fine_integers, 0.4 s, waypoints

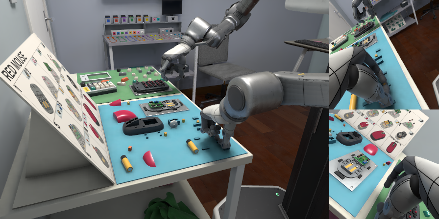R 476 -173 58, 11 12 -99, 85 50 16, 21, tips 15 25 122, 17 77 124, 7 47 81, -11 43 72. L 354 177 4, -5 -12 -99, -41 91 -9, 0, tips 18 -40 122, 19 -63 124, 7 -48 75, -11 -44 67. Base. Camera 495 720 363, 1 -90 -44, -100 -1 0
47609,-17338,5801,15385,26911,2509,2081,1547,2485,12207,1740,7659,12368,671,4713,8069,-1078,4325,7177,35390,17731,409,6369,-29921,1675,0,1794,-4023,12243,1872,-6273,12385,720,-4758,7533,-1057,-4351,6718,0,0,0

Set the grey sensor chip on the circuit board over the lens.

47605,-17342,5803,15387,26914,2513,2046,1563,2481,12203,1709,7653,12417,670,4698,8105,-1156,4326,7137,36086,16873,1547,5476,-30052,1633,0,1780,-4346,12158,1910,-5978,12286,717,-4757,7423,-1057,-4399,6607,-2,0,0
